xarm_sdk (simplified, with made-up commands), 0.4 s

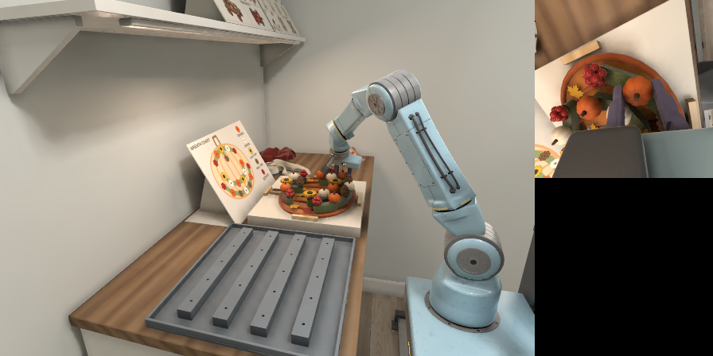R 421 -392 951, 5 -39 -92, -98 15 -12, 35. Base. Camera 291 802 1363, 30 -89 -34, -95 -31 -4
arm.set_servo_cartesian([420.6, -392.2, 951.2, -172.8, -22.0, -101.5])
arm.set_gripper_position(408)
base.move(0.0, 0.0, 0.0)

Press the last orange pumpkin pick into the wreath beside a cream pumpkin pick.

arm.set_servo_cartesian([421.7, -391.5, 952.2, -172.8, -21.5, -101.5])
arm.set_gripper_position(848)
base.move(0.0, -0.2, 0.0)
